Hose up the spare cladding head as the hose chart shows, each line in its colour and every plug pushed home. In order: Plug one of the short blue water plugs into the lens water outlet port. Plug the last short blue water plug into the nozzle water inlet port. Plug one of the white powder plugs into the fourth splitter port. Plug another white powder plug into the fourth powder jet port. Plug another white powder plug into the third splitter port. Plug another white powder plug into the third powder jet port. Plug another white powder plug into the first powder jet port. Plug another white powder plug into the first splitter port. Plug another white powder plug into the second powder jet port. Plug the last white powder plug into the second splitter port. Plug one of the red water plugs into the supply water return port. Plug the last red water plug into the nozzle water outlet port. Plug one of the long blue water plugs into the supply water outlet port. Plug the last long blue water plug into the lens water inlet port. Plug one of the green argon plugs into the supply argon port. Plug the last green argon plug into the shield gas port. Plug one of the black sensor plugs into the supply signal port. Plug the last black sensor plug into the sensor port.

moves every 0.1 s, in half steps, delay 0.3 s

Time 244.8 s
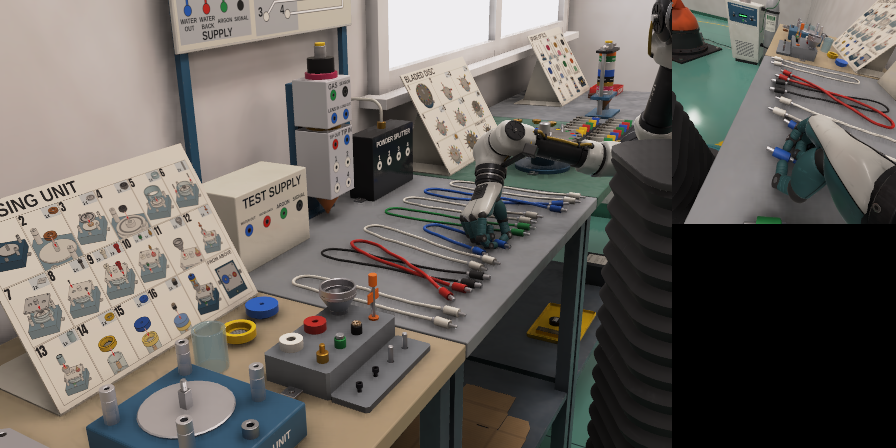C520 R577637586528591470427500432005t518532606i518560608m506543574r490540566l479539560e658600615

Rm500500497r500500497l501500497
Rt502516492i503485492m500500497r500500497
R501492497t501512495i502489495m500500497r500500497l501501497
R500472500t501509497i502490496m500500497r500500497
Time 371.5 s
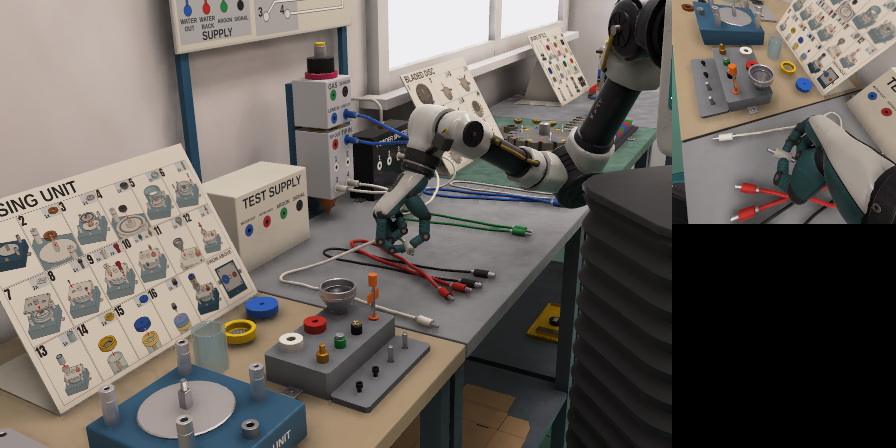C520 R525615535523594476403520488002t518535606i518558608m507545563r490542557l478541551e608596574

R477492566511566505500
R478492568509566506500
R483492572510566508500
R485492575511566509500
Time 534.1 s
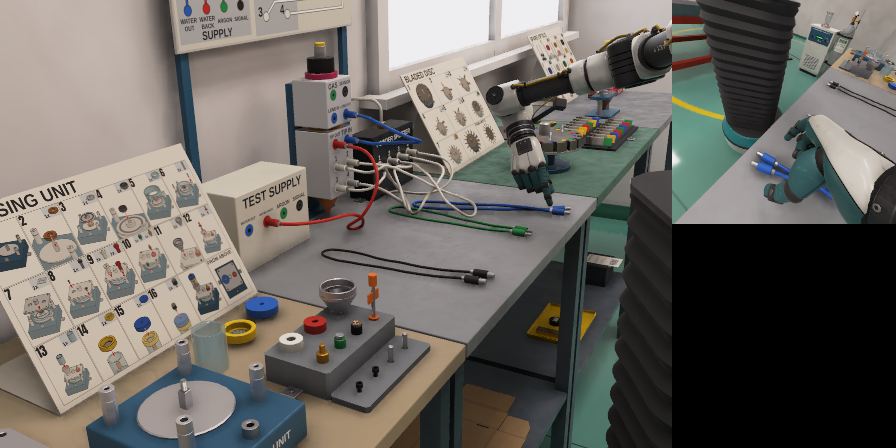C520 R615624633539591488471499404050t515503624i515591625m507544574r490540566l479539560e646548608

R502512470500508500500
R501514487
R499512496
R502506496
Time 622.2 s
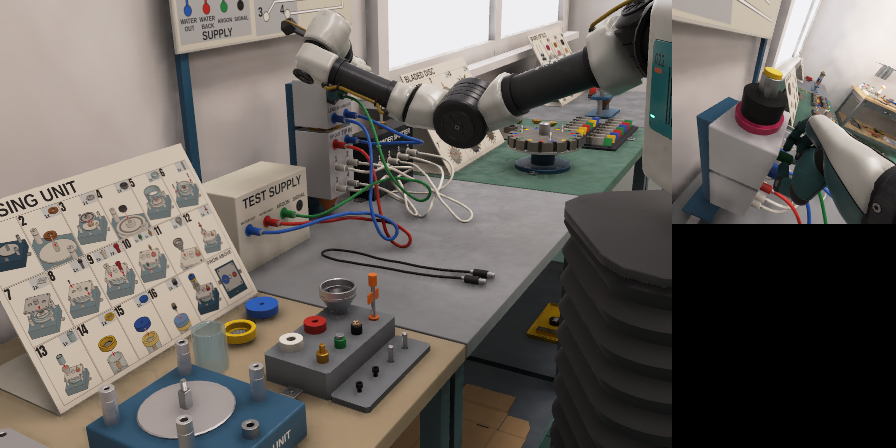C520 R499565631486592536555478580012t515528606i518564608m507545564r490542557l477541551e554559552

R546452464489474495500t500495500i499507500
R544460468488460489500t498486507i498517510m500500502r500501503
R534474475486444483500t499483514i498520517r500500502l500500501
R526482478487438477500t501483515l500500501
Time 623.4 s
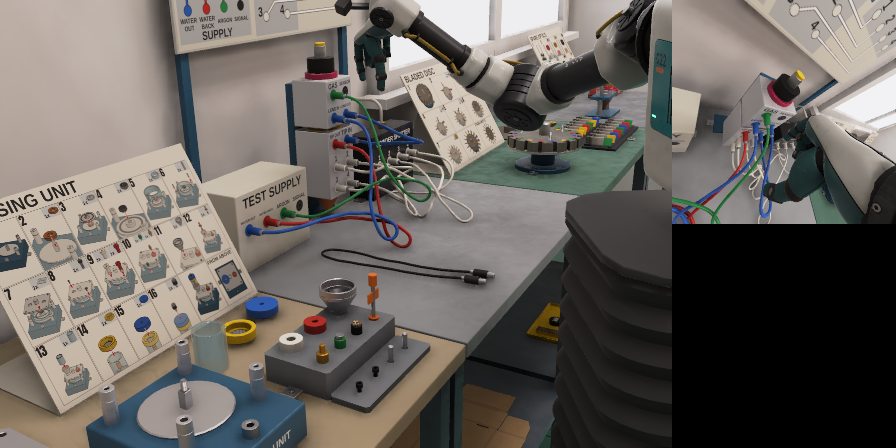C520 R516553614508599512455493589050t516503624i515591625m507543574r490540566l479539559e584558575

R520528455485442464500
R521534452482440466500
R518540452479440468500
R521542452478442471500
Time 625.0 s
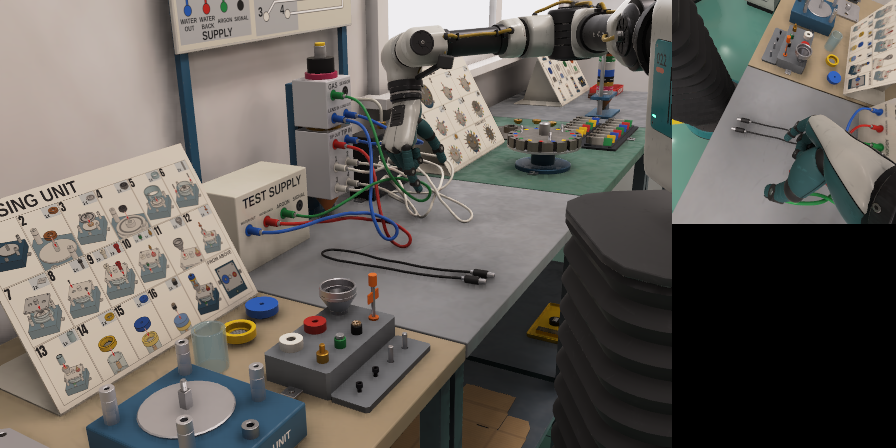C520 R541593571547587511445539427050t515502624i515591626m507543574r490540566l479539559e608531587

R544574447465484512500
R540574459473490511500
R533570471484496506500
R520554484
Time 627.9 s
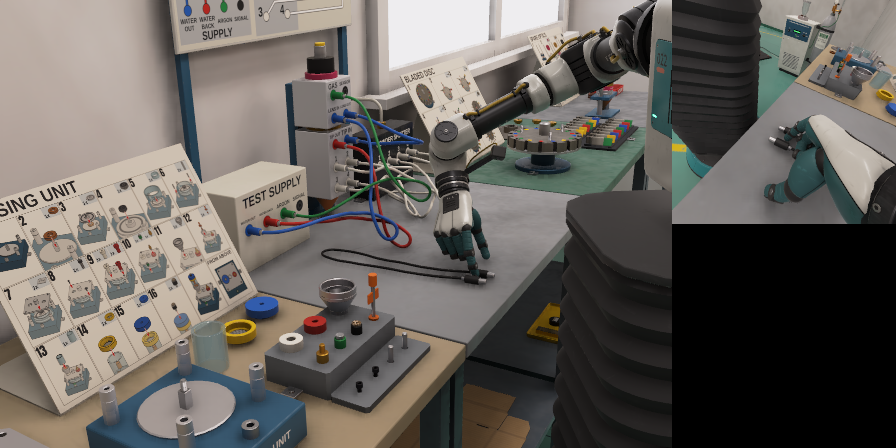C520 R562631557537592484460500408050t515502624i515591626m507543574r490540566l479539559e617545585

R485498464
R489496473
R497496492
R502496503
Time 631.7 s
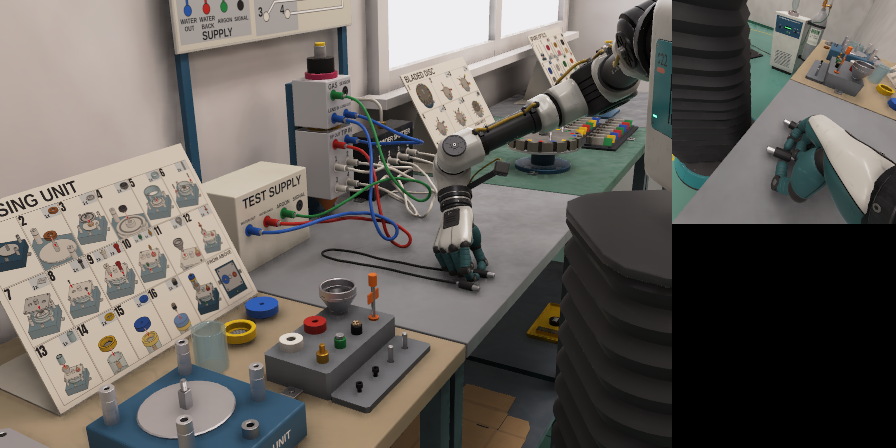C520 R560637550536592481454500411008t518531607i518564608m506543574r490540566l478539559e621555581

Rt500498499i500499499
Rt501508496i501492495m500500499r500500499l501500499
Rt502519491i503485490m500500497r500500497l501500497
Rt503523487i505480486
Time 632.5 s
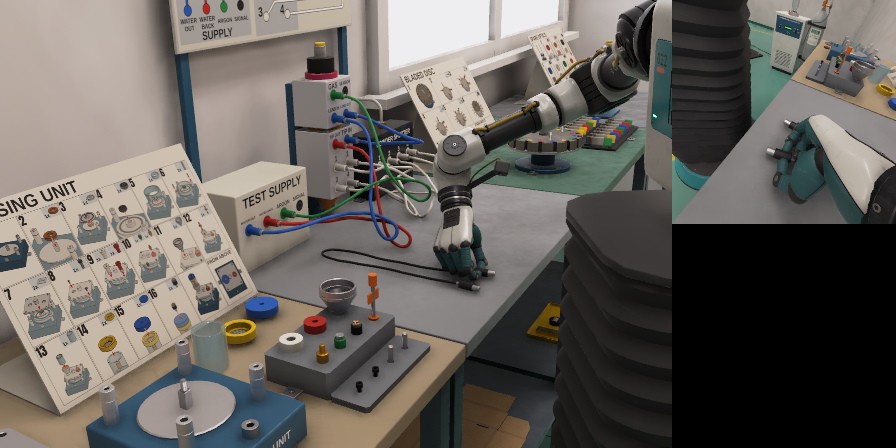C520 R560637550536591481454500411001t518534605i519557607m506543571r490540563l479539557e621554581

R464446493511510498500m500500497l500500498
R436446483516520494500i505478485m500500497r500501497l500501498
R422450480519528497500
R422458480521534498500m500501498l500501498
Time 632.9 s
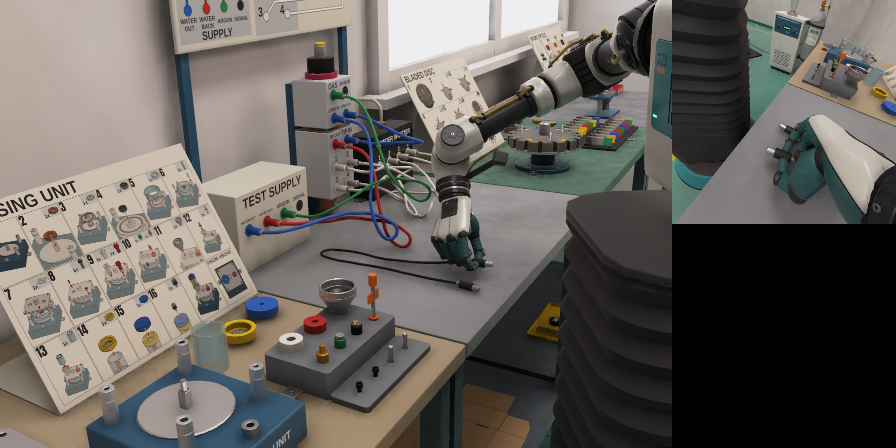C520 R558631551536592483452502412000t518535606i519558607m507543567r490540560l479539554e618546584

R424462484519538499500r500501499
R425464485517544501500
R430466489517550501500
R432466492516554502500m500501499r499501499l500501500
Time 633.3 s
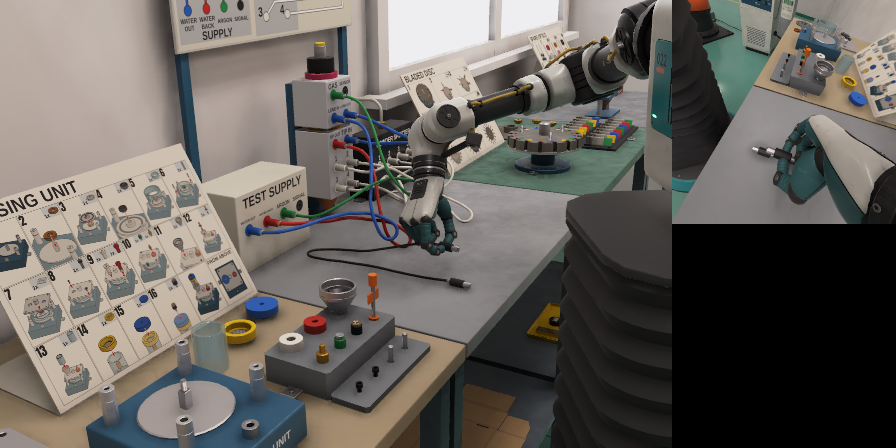C520 R542621547535593488434515426001t518535606i518558607m507544564r490541558l478540552e616550583

R437468496513558501500
R442470503511562502500
R446472510507566503500
R451474513504566502500
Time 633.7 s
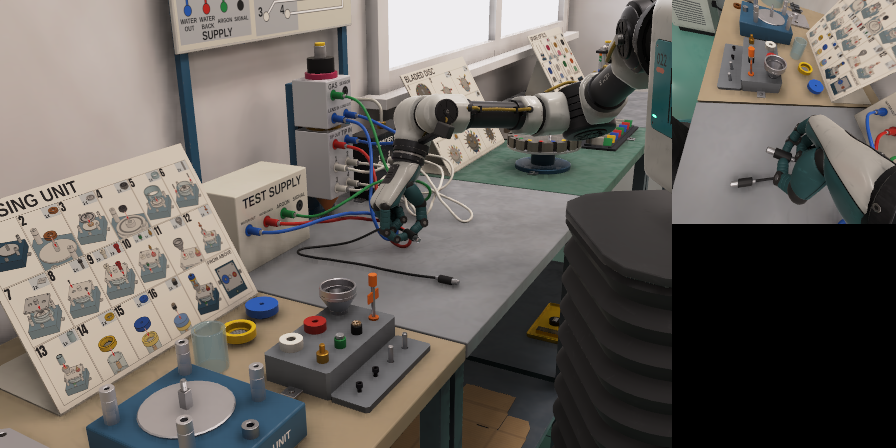C520 R526614546530594486412522458001t518535606i518558607m506545563r490542557l478541551e612565577

R455476518501566502500
R458478523499568503500
R463480527499570503500
R468480531498570504500
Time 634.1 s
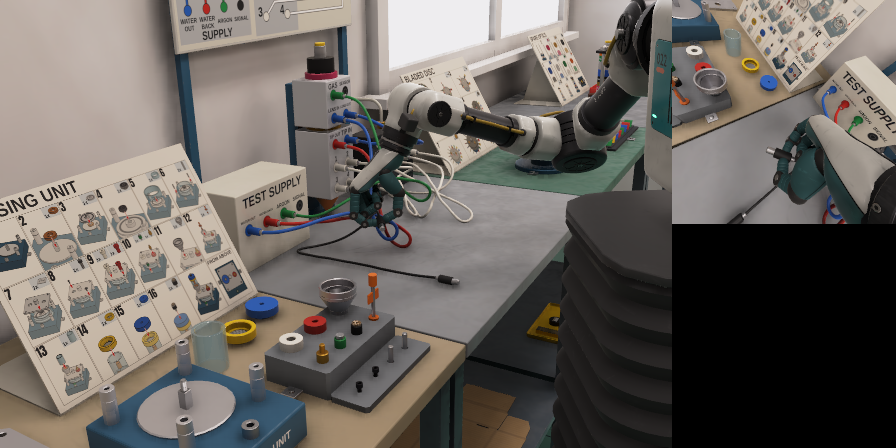C520 R514608548519595478402521506002t518535606i518558607m506545563r490542556l478542551e607578568

R472480533498568504500
R474480537496570505500
R477482537496570508500
R481486539496570508500
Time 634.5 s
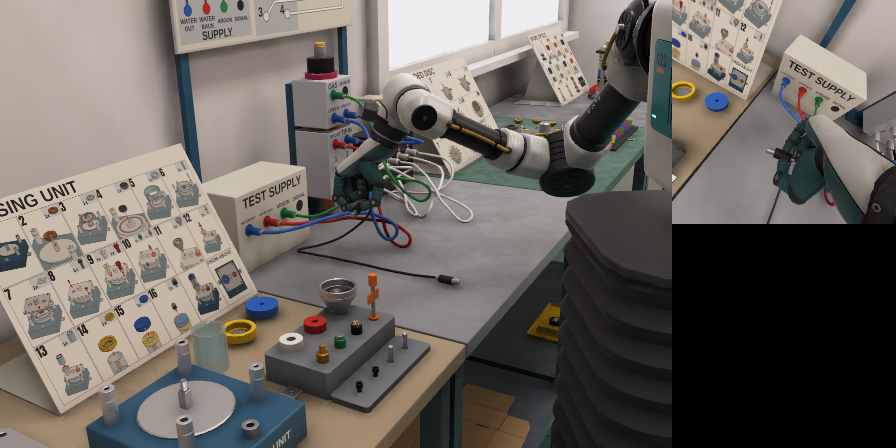C520 R505604554503595469418520554002t518535606i518558608m506545563r490542556l478542551e599586559

R483488543494570506500
R486490543496568508500
R488494547494570509500
R491500547494570509500
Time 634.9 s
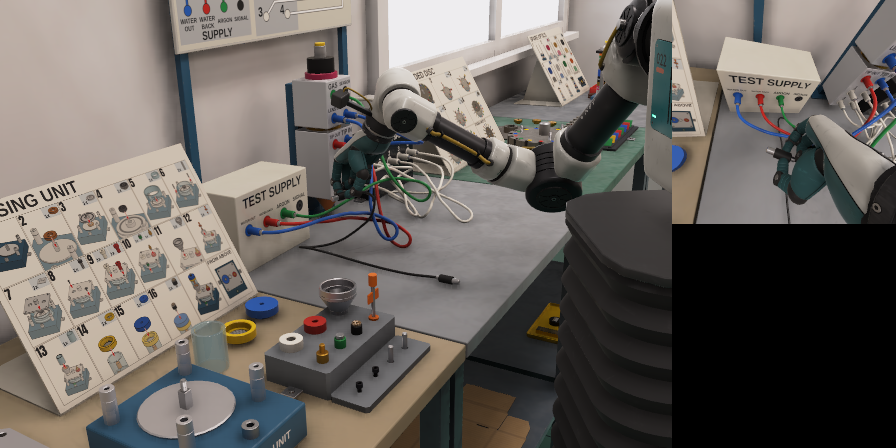C520 R499600563481593470456519588002t518535606i518558608m506545563r490542556l478542551e592590552

R493512548496568508500
R495530549496566508500
R497554550493562507500
R500572546491556504500
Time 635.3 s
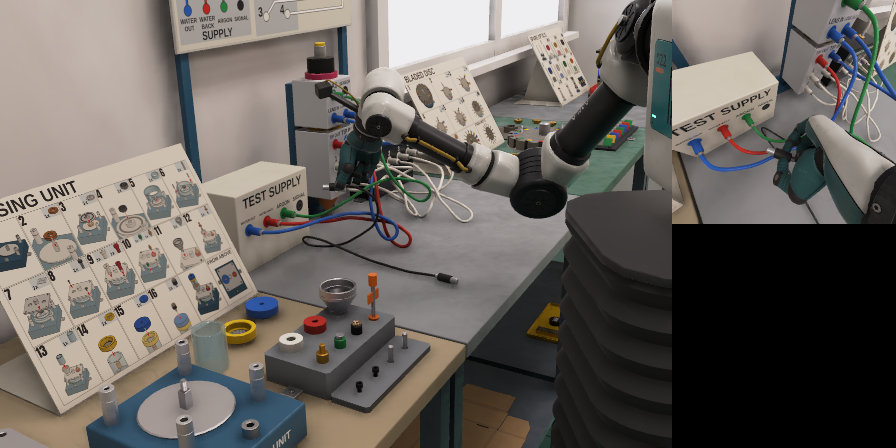C520 R496600574461590480505523597002t518535606i518558608m506545563r490542556l478542551e584590547

R497572543492544503500
R492554534496530501500t503523485i505477484r500501499
R483522521
R479496509501500502500
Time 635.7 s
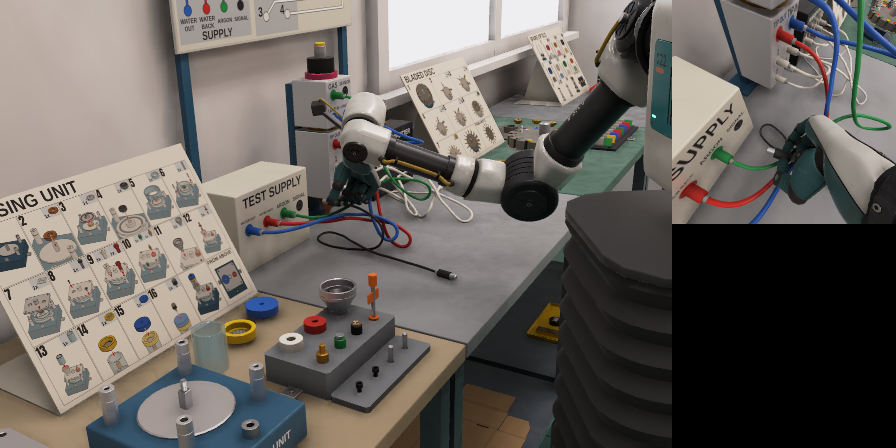C520 R494613586452588494544530584002t518535606i518558608m506545563r490542556l478542551e579590543

R488488503
hold
hold
hold
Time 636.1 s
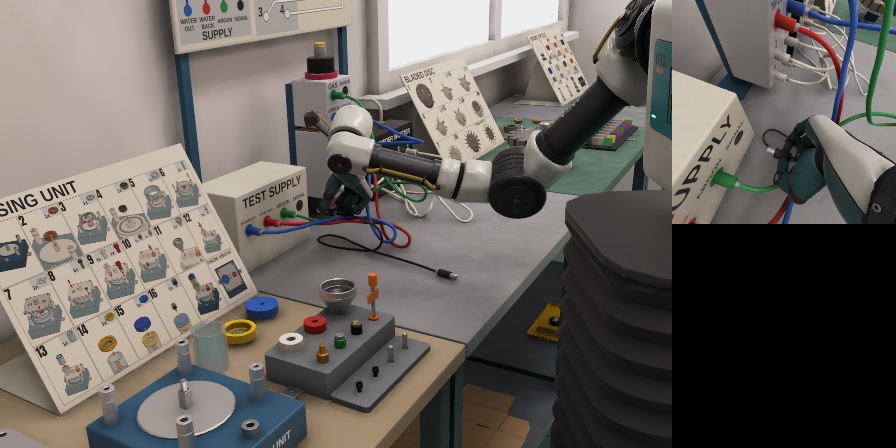C520 R491618591452587497551531580002t518535606i519558608m507545563r490543556l478542551e574588542

hold
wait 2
R484496508499502498500
R467494519498504497500
R463494520
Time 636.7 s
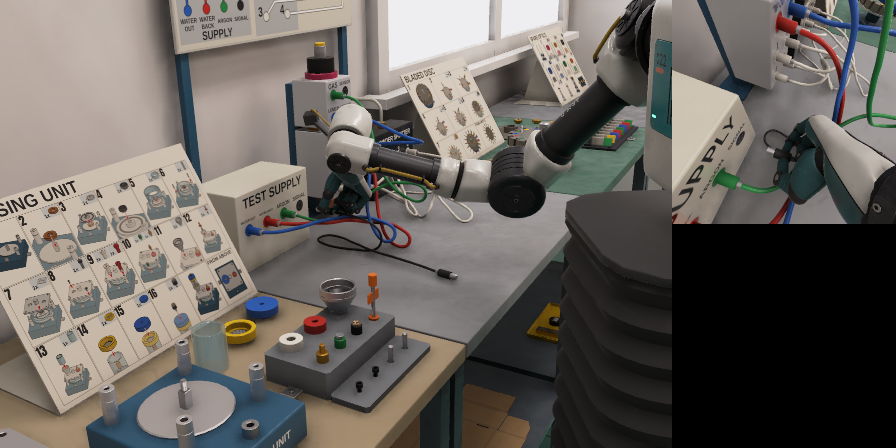C520 R490618591451587497551531580002t518535606i519558608m507545563r490543556l478542551e574588542

R470496516
R479496512
R487494509
R492494506
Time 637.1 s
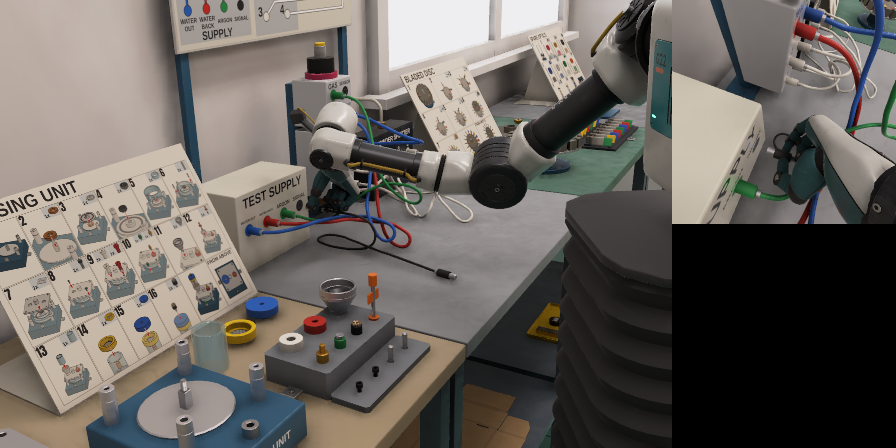C520 R484618595453588497553531579002t518535606i519558608m507545563r490543556l478542551e566583541

R493496504
R494496502
R492496503
hold
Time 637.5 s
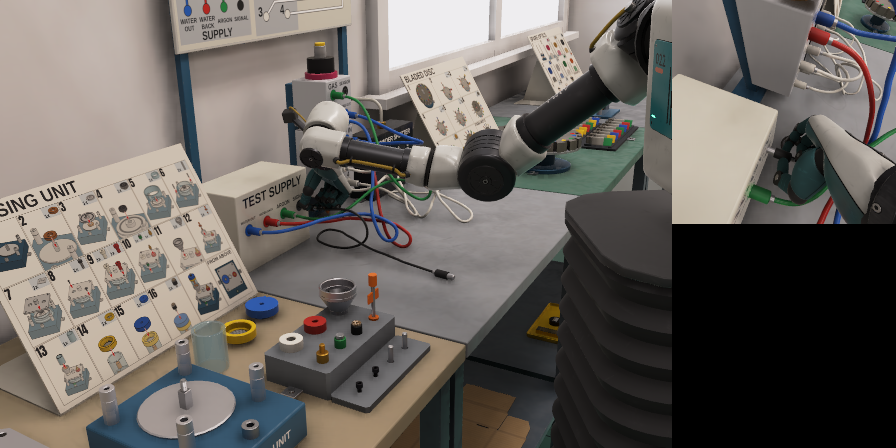C520 R481617597453588497553531579001t518535606i519558608m507545563r490543556l478542551e561580540

R496496501
hold
hold
R497496499500504500500
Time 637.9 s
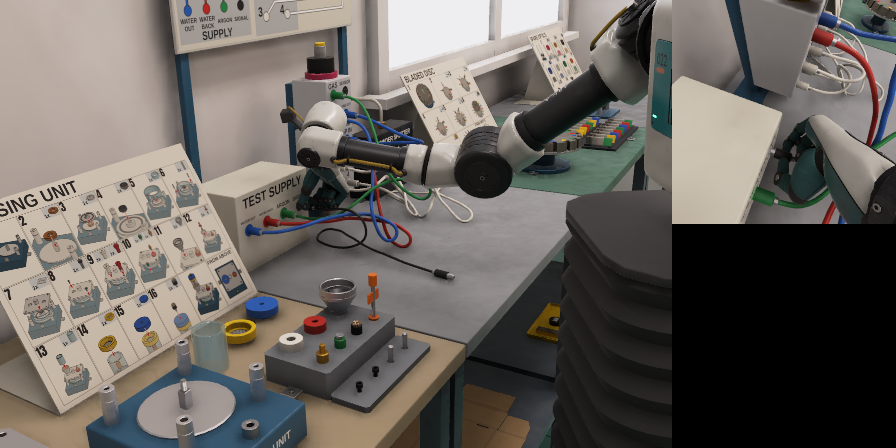C520 R480617598453588497553531579001t517535606i519558608m507545563r490543556l478542551e560578540

R494496499499506498500
R491496501499506498500
R489496502499506498500
R488494503499506498500
R483494504499508498500
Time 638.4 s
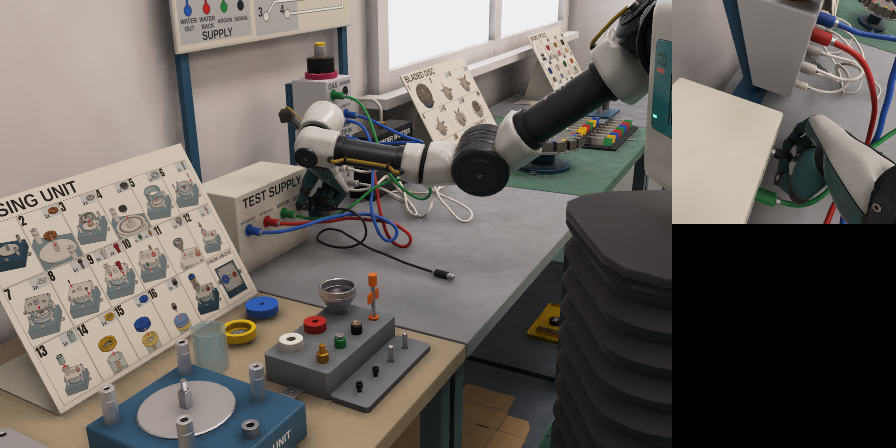C520 R479617598453589498556531577001t517535606i519558608m507545563r490543556l478542551e558577539

R482496505499510498500
R483496504499508498500
R485496503500506500500
R485496503500504500500
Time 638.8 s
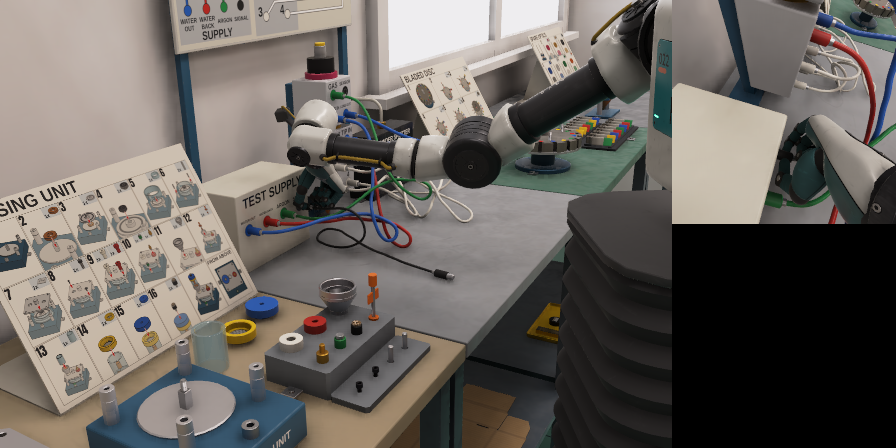C520 R478617599455589500561531573001t515536606i519558608m507545563r490543556l478542551e554573538

R485496503
hold
hold
R493496500502490503500t504512494i503487493
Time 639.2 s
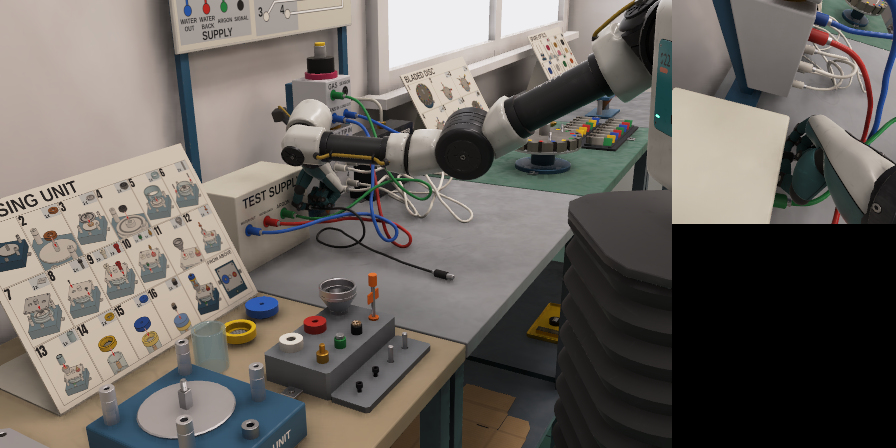C520 R478617599456590502565530570001t514536605i518558608m507545563r490543556l478542551e551569538

R499498498503482505500t501500500i500499500
R503498498503480505500t500498500i500501500
R505498497502486503500t499496500i500503500
R503494498499502498500t500492501i500507499m500499503r500499502l500499501
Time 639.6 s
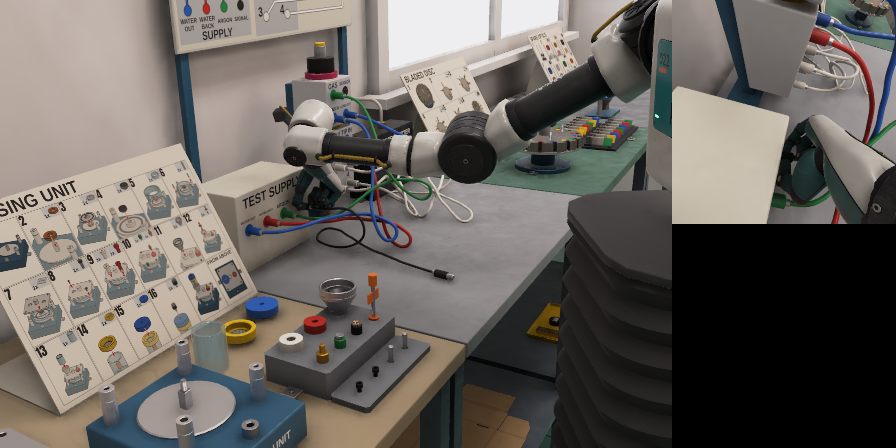C520 R478617599455589501561530573002t514535605i518558608m507545563r490543556l478542551e552571538

R503488501497514495500t501491502i499508500m500499507r500497503l500500503
R507478500497504499500t503495501i499505500m500498507r500498506l500499503
R519474497501488504500t503500500m500499507r500499504l501498506
R541462489502486503500i500499500m500500505
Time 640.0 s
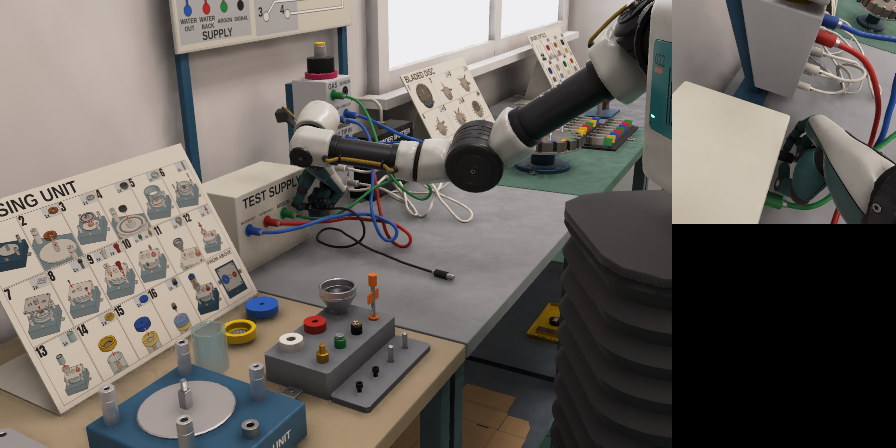C520 R478617599454589499557531577008t514531606i518562608m507545563r490542556l478541551e556575539

R551450475501488502500r500500502l500500503
R530442448497474502500r500500502l500500502
R507442428493456500500r500500502
R501448427492442496500r500500502
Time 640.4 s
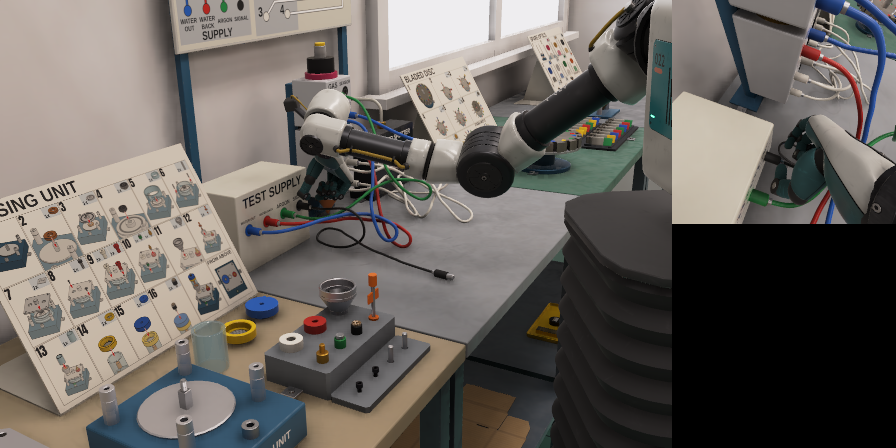C520 R483611598453588497553531579014t517527607i517567608m507543573r490540562l478539558e562578542

R506456438493436493500r500500502
R514466452494432492500r500500502
R519474461496430493500
R524480464497428492500
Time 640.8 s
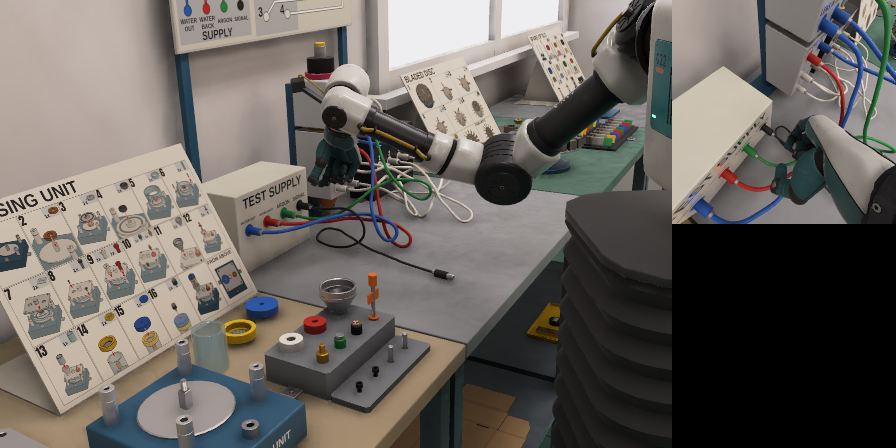C520 R486600583458588478524534591013t517527607i517567608m507544574r490540565l478539559e569583545

R527482468499428491500
R528488469500430493500
R530492473500430493500
R534496475498428494500
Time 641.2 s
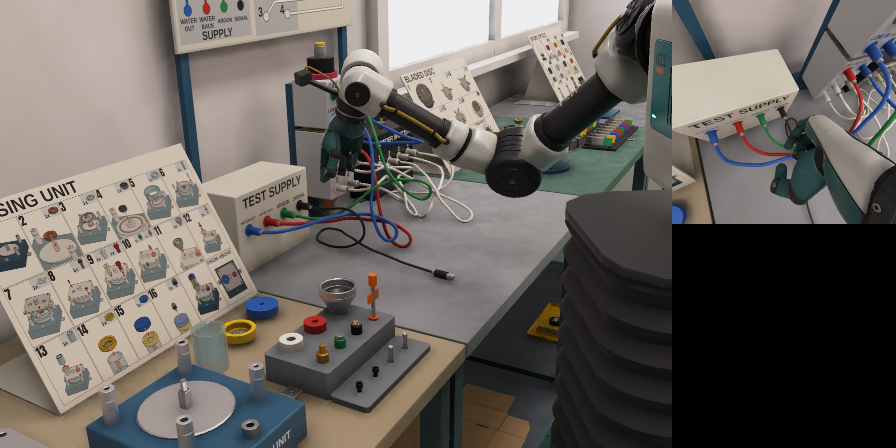C520 R491595574481590460478536591013t517527607i517567608m507544574r490540566l478539559e575582552

R534498475498428497500
R537500475498430497500
R537500475496430498500
R538500474496430501500
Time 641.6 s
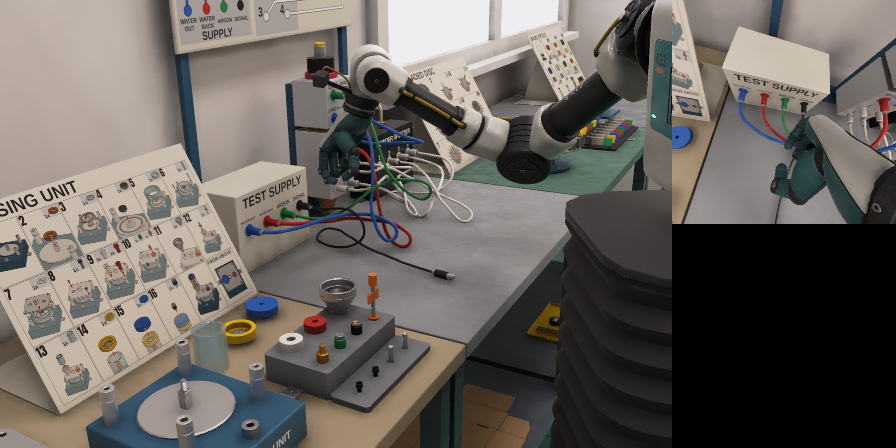C520 R499595568509590457436538567013t517527607i517567608m507544574r490540566l478539559e582579560

R539500476495430503500
R540502478493432504500
R542502477492432506500
R542502477491432508500
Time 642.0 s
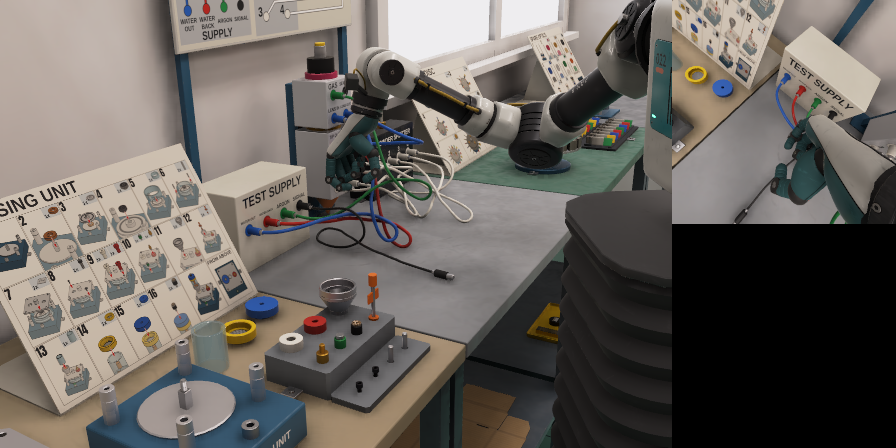C520 R508596564531589466412540524013t517527607i517567608m507544574r490540566l478539559e589574567

R542502479489434509500
R544508480486434512500
R545514482483438514500
R549526487478444514500
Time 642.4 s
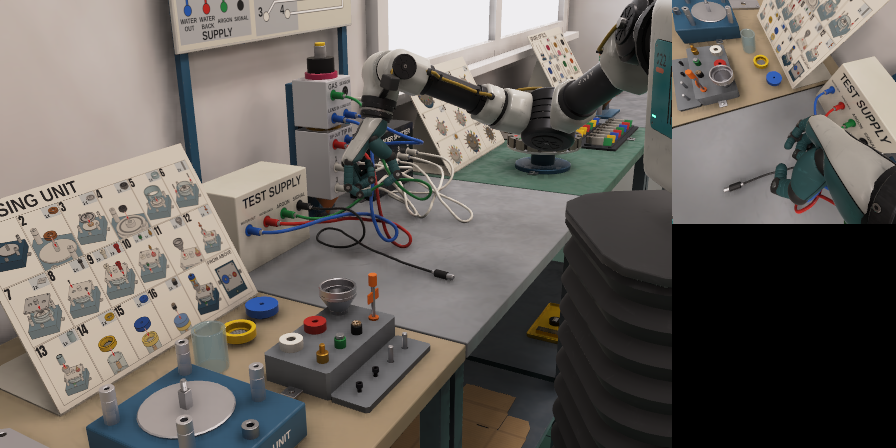C520 R517597559541589480410535475013t517527607i517567608m507544574r490540566l478539559e595568573

R550538493476448514500
R550554500474458515500
R549566501472468516500
R542574498479480512500
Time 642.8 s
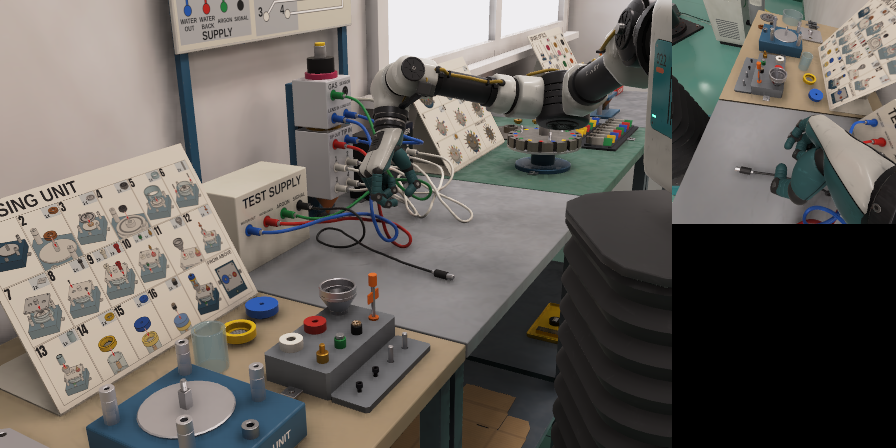C520 R526601557540591486426523437013t517527607i517567608m507544574r490540566l478539559e603561578

R534572494487490506500
R522556490495496503500
R511536491
R506516494502500499500
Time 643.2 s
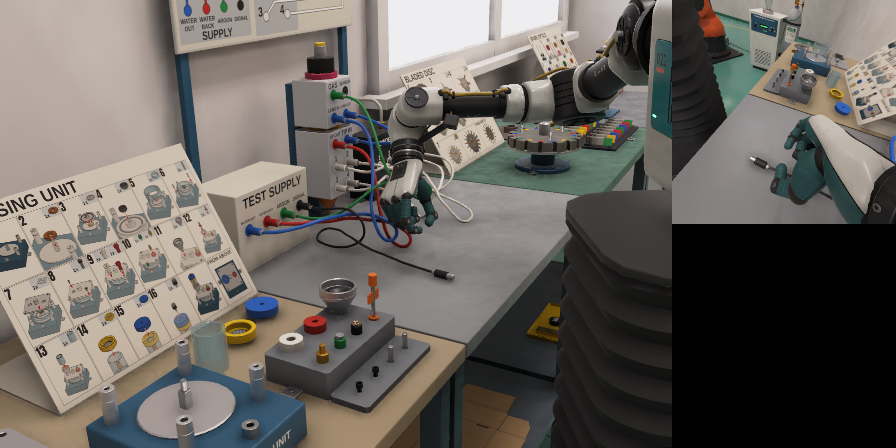C520 R537617556534591478444501417013t517527607i517567608m507544574r490540566l478539559e609560580

hold
hold
hold
R506518491
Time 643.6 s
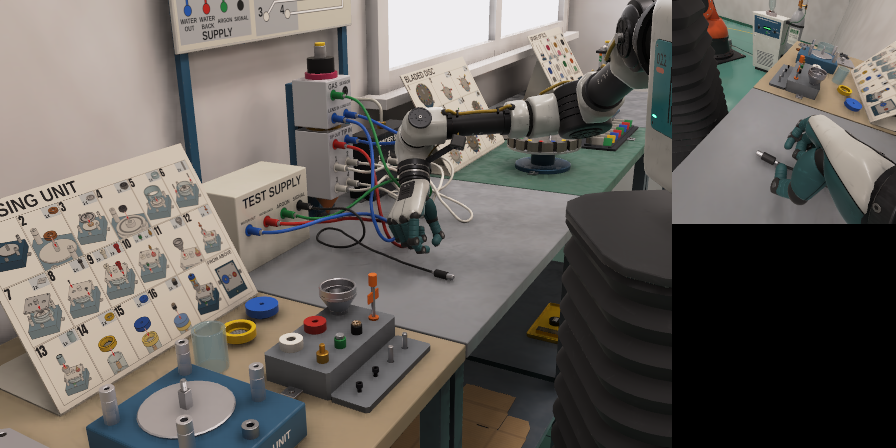C520 R539624555534591477444500417013t517527607i517567608m507544574r490540566l478539559e611565577

R510538483500502500500
R513542479500504500500
R512536482
R510528486
R509520492
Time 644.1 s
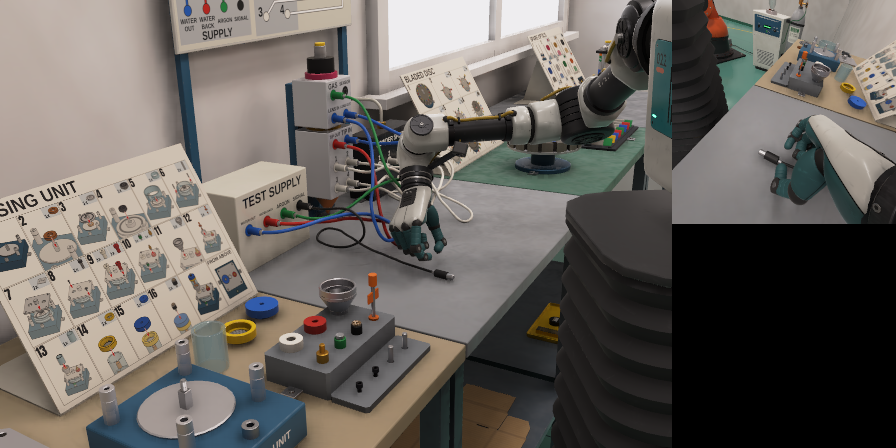C520 R540629553534591477444500417013t517527607i517567608m507544574r490540566l478539559e612568575

R507512496
R504508495
R502504496
hold
